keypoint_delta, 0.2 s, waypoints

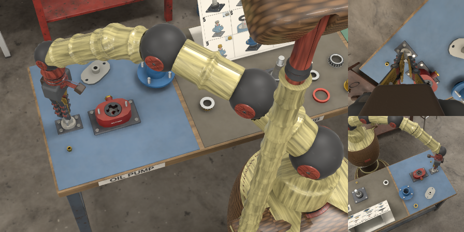R -337 1436 942, 0 100 -1, 34 1 94, 10. Camera 1517, 1 84 54, 100 -1 0

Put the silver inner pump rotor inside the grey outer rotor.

R501471500503500512496499492
